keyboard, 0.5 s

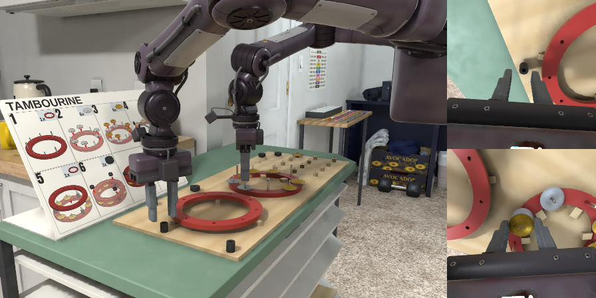R 55 270 931, 0 100 0, 3 0 100, 39. L -120 282 697, 0 100 0, 83 0 55, 30. Base. Camera 334, 0 22 98, 100 0 0

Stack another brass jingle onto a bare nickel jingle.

R> f5 x10
